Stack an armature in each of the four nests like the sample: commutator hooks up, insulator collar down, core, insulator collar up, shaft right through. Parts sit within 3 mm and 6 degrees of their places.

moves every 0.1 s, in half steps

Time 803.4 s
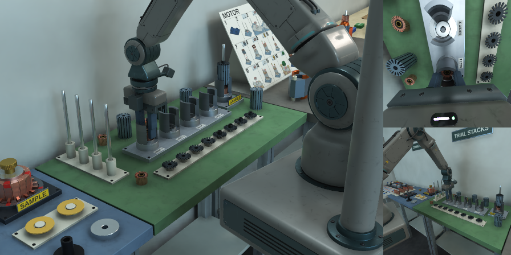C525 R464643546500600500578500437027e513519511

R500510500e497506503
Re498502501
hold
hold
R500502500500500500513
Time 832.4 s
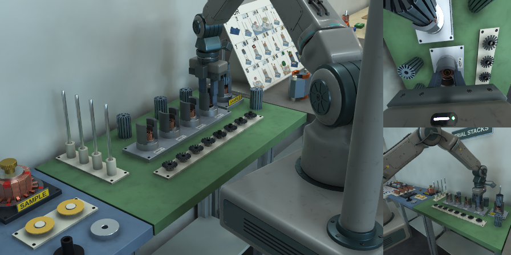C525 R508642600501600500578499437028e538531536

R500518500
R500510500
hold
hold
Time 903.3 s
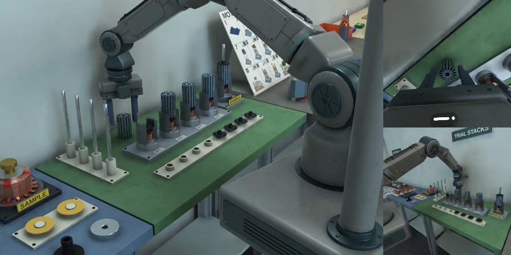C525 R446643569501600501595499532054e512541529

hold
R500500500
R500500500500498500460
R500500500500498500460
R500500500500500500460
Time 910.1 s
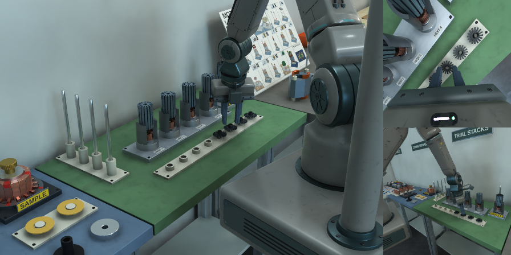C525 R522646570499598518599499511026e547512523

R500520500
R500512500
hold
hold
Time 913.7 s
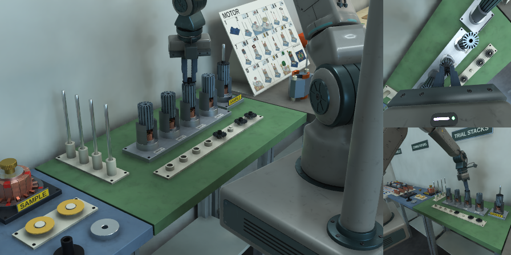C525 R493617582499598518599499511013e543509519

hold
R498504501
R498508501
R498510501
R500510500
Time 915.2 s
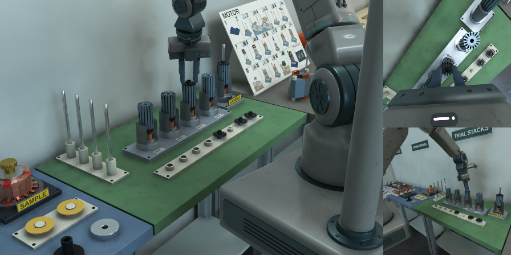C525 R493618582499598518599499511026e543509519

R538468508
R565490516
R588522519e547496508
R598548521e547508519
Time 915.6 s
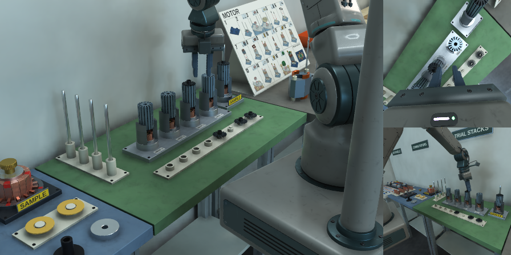C525 R505616585499598518599499511026e550507518

R600562521e543514525
R596568520e538520527
R593572519e536524533
R588572519e535530535
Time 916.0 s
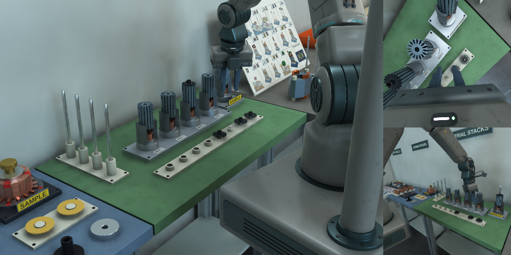C525 R525629588499598518599499511026e559511524

R581572518e533532536
R565566514
R541550509
R517530504
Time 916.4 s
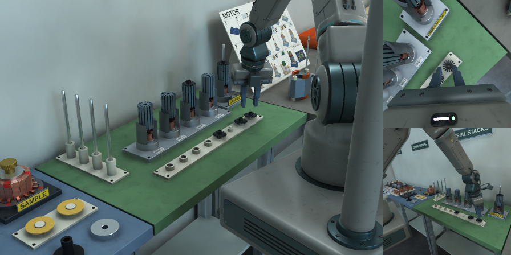C525 R538642591499598517599499511026e564517530

R504512500
hold
hold
hold
hold
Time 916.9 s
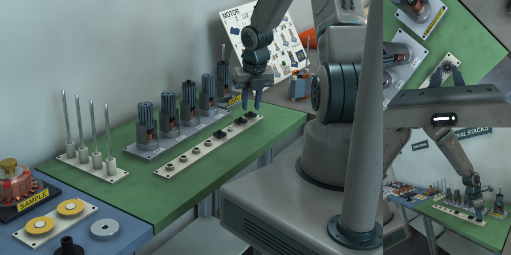C525 R539644591499598518599499511026e564518531

R500510500
R500518500
R500524500
R500520500
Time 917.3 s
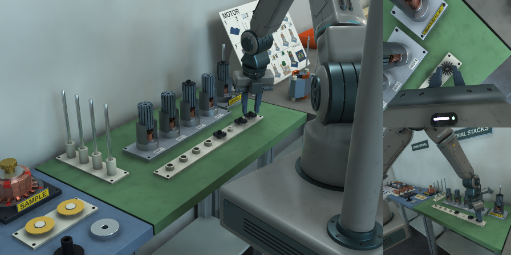C525 R539648591499598518599499511026e563519532

R500512500
hold
R500500500
R500500500500500500483
hold
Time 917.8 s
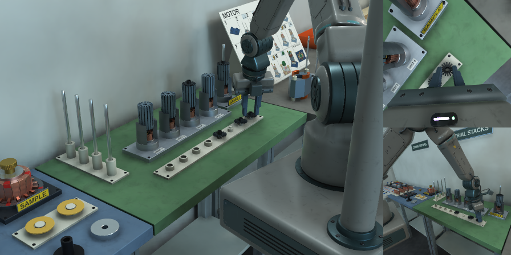C525 R539649591499598518599499511013e562520533

hold
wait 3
R500488500
R500470500
R496444500
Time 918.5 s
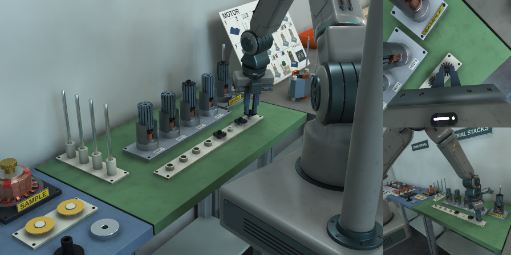C525 R539646591499598518599499511013e563519532

R487424501
R471410508
R455408512
R438416518e486480478
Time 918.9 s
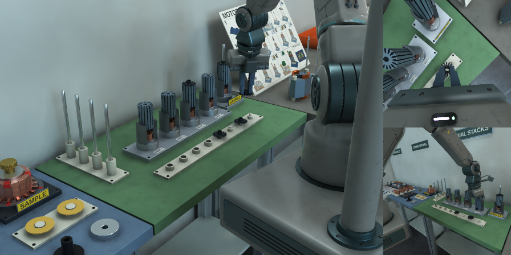C525 R533629593499598518599499511013e563511525

R426426520e477492488
R416436522e469500498
R412448522e461508506
R420472521e461516515
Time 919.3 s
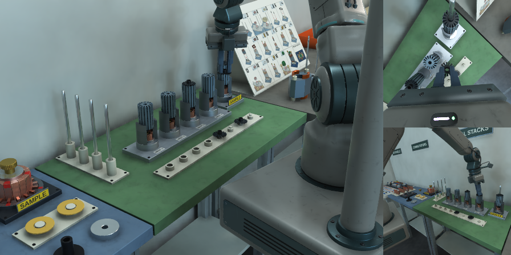C525 R517615597499598518599499511013e557511524

R432494518e464522517
R458512513
R481520506
R498516501
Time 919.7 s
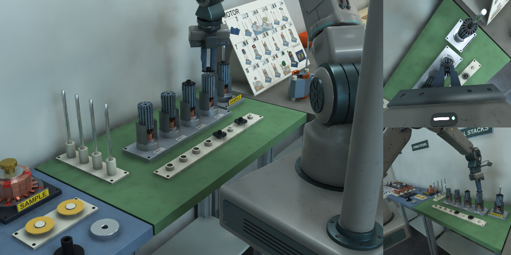C525 R507616600499598518599499511013e552515527

hold
R500500500
hold
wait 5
R500504500
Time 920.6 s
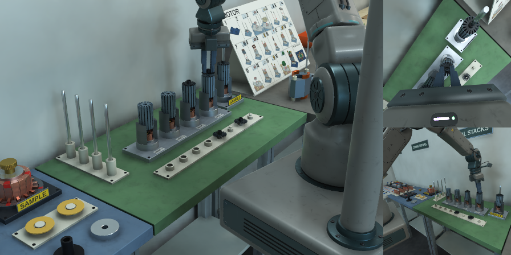C525 R507617600499598518599499511013e552515527

R500508500
R500512500
R500510500
hold
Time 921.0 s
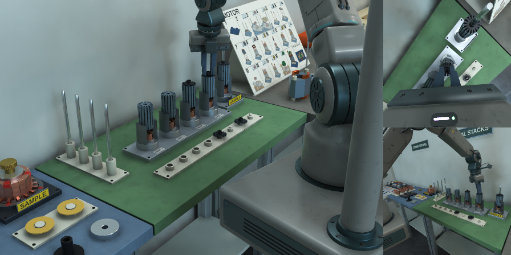C525 R507619600499598518599499511013e551516528

hold
R500502500500502500513
hold
R500500500
hold
R500498500
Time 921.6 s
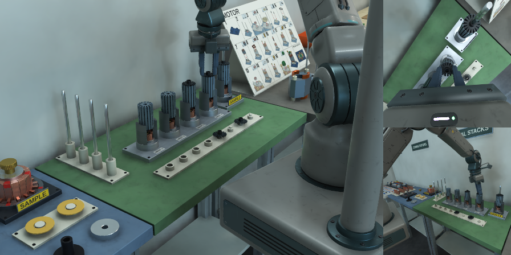C525 R507619600499598518600499510026e551516528

R500488500
R503476497
R518472486
R537478469
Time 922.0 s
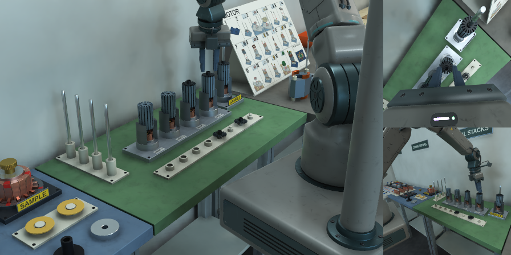C525 R509615599499598518600499510026e552513526

R558502452
R571526442
R573550441
R566566446
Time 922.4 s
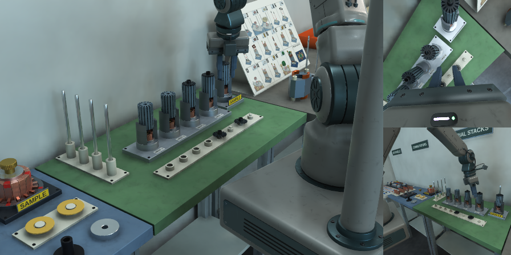C525 R521620588499598518600499510026e558507519

R551582457e512510512
R537592469e501524528
R523586482
R511570491
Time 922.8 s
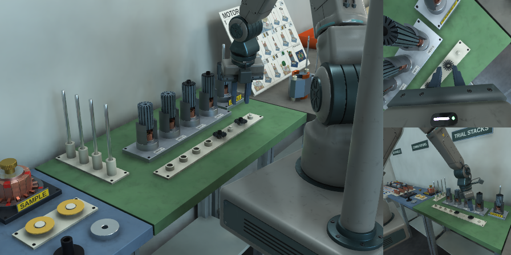C525 R530637581499598518599500510026e559510523

R503546497
R502528499
R499512498
hold
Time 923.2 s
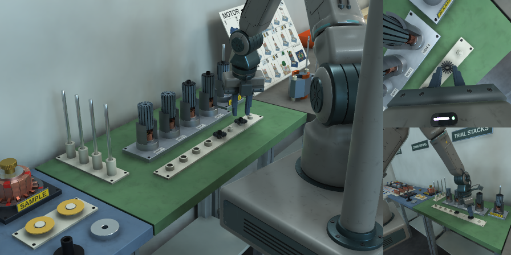C525 R530644581499598518599499510026e556514527

hold
R501500502500498500500
hold
hold
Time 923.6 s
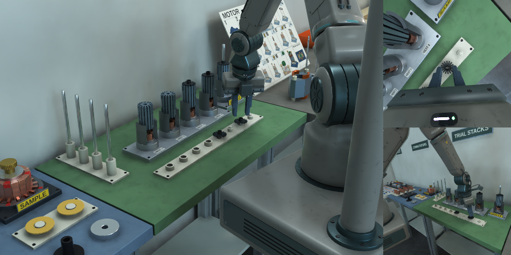C525 R530644581499598518599499511026e556514527

hold
R500508500
R500518500
R500524500
R499520498
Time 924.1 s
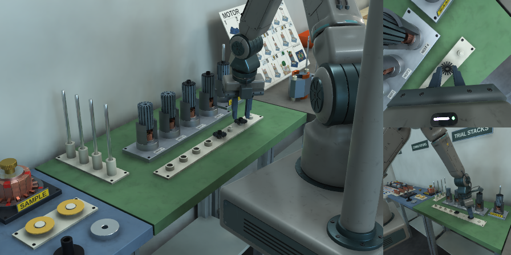C525 R530647581499598518599499511026e555516528

R499512498
hold
hold
R500500500500500500483
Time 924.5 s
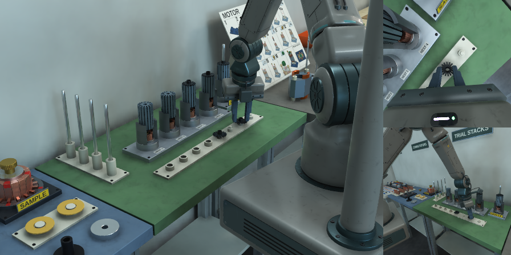C525 R530649581499598518599499511026e554517529

hold
hold
R500500500
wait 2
R500486500
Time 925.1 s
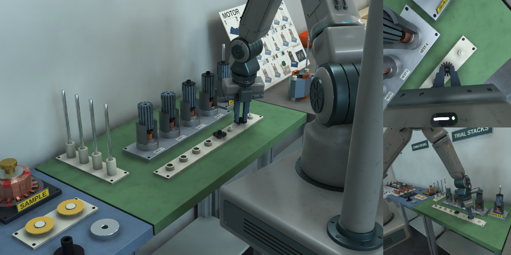C525 R530648581499598518599499511013e554517529

R500468500
R490440498
R477420492
R454412485
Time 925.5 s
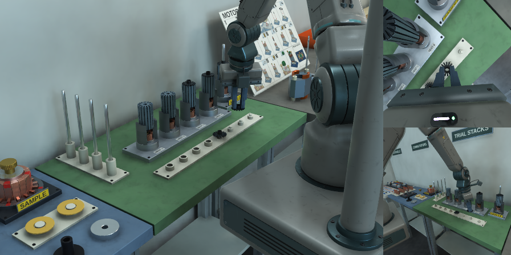C525 R527635580499598518599499511013e557511523

R436416477
R418428472e478470459
R409440469e471478467
R404450469e465486474
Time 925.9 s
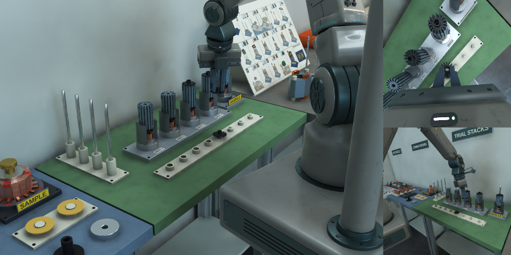C525 R510621574499598518599499511013e553504515

R401456466e460492478
R398462465e458496483
R398470465e455502486
R402484468e452510494
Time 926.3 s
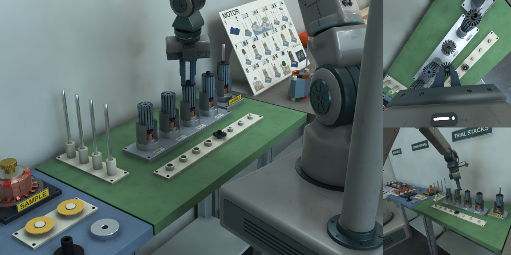C525 R489614568499598518599499511013e544503511

R413498469e454516500
R441512479e464516507
R469522489
R490516498
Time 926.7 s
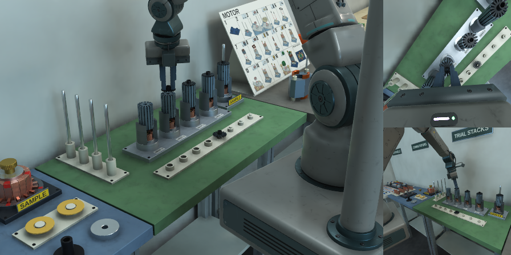C525 R478617564499598518599499511013e536506511

hold
hold
hold
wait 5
R500506500
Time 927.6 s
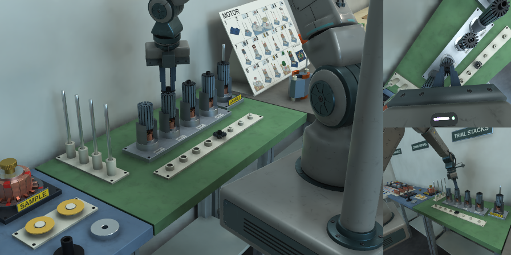C525 R479617564499598518599499511013e536506512

R501510502
R501512502
R500510500
hold
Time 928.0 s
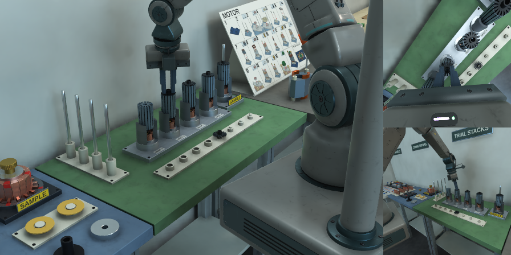C525 R479619564499598518599499511013e535507513

hold
R500502500500502500513
hold
hold
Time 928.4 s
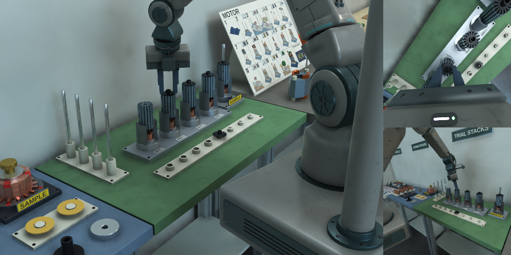C525 R479619564499598518600499510026e535507512

hold
R500498500
R500488500
R503474501
R517466499
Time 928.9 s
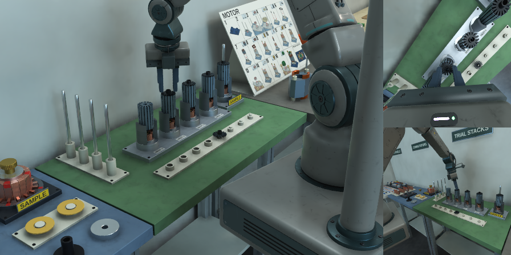C525 R479617564499598518599499510026e536506512

R535470496
R560498494
R579530491
R587558491
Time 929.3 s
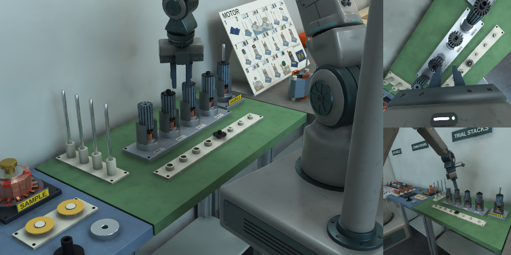C525 R490616563499598518600500510026e542502508

R585568490
R580574490
R577578491
R564578492e496522532
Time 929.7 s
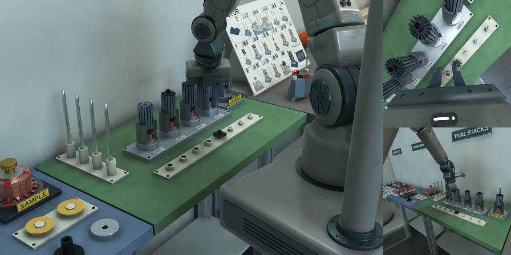C525 R506631561499598518600500510026e544503511

R547576493e486528534
R527558497
R512538497
R504516500
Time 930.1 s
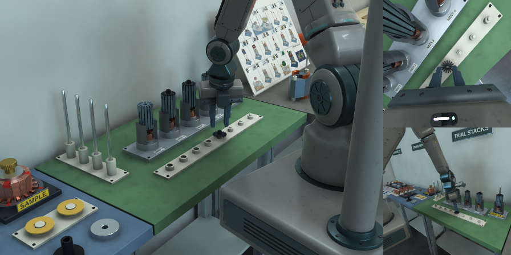C525 R513643560499598518599500510026e541508517

hold
R500500500
hold
hold
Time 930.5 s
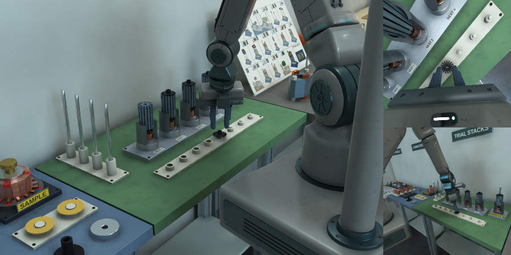C525 R513644560499598518599499510026e541508517

hold
R501510502
R500520500500498500500
R500524500
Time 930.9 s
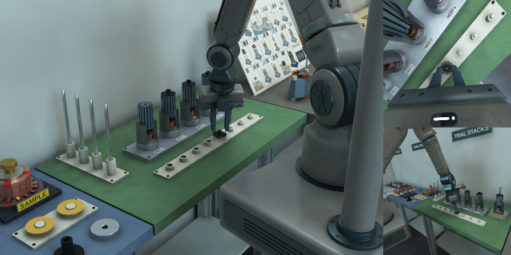C525 R513647560499598518599499511026e539510518

R500518500
R500512500
hold
hold
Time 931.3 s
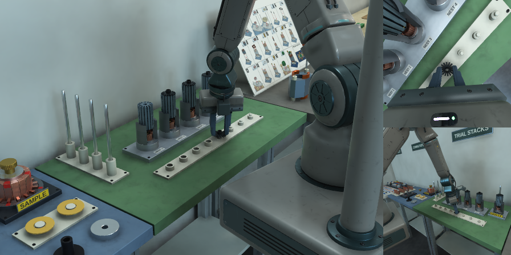C525 R513649560499598518599499511026e537511519

hold
R500498500500500500483
hold
hold
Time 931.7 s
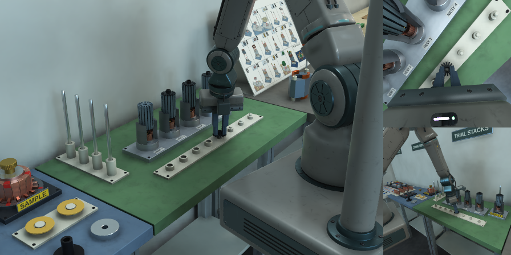C525 R513648560499598518599499511013e537511519

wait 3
R500488500
R497474499
R483452496
R466436491
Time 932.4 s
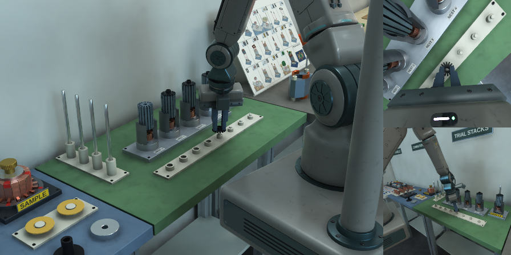C525 R512643559499598518599500511013e540508517

R443430483
R428432478
R418438476
R414440476
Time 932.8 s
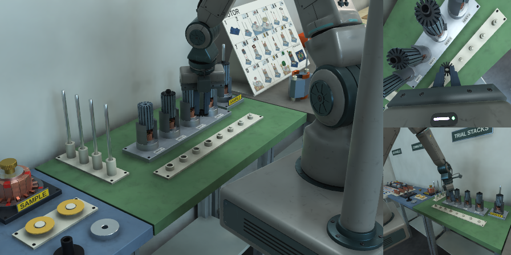C525 R498629556499598518599499511013e540503509

R413444474
R413448474e480496483
R410452473e477502488
R410456473
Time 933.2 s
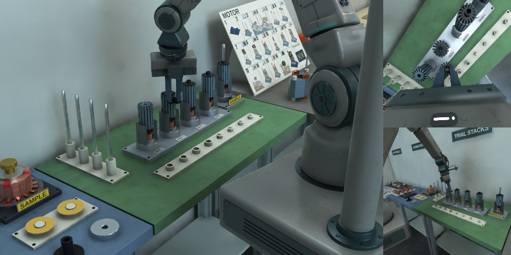C525 R480618551499598518599499511013e536502505

R414470476
R424486480
R451508486
R475518493
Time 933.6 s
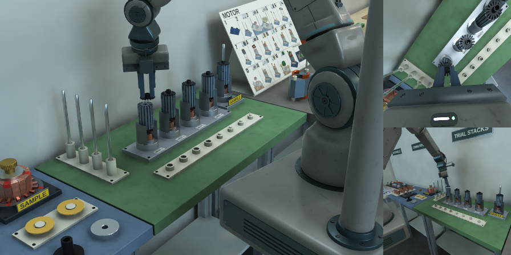C525 R465615547499598518599499511013e529504504

R495516498
R500506500
hold
hold
hold
